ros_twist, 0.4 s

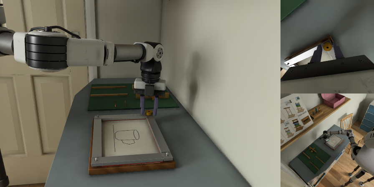R 778 -54 48, -1 0 -100, 96 -26 -1, 36. Base. Camera 610 -831 402, 16 93 -34, 99 -16 2

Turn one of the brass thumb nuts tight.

twist: {linear: {x: 0.000, y: 0.000, z: 0.000}, angular: {x: 0.03, y: 0.00, z: 1.85}}
gripper: {position: 0.017}
cmd_vel: {linear: {x: 0.000, y: 0.000}, angular: {z: 0.000}}
